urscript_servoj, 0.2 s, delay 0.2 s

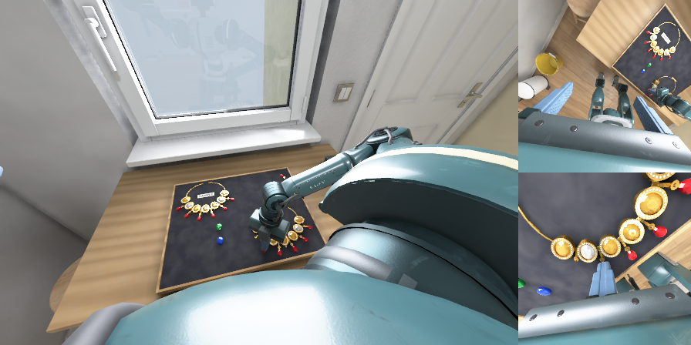R joints 50 67 -91 126 -115 61 125, 266 -220 840, -10 21 -97, -90 -43 0, 0. L joints 136 37 -104 100 -52 98 -119, 388 150 1277, 0 0 -100, 0 -100 0, 110. Torso joints 471. Base. Head -39 44. Camera 92 -52 1403, 56 -46 -69, -63 -77 0
servoj([0.8760, 1.1777, -1.5904, 2.1929, -1.9992, 1.0692, 2.1807]) # right
rq_move(255) # right
servoj([2.3721, 0.6517, -1.8158, 1.7522, -0.9106, 1.7173, -2.0696]) # left
rq_move(0) # left
set_torso([0.471])
set_base([0.000, 0.000, 0.0000])
set_head([-0.6874, 0.7671])

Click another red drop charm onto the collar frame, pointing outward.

servoj([0.8596, 1.1612, -1.5966, 2.1626, -2.0103, 1.0522, 2.1730]) # right
servoj([2.3694, 0.6464, -1.8164, 1.7437, -0.9111, 1.7188, -2.0731]) # left
set_torso([0.470])
set_base([0.000, 0.000, 0.0004])
set_head([-0.6851, 0.7663])
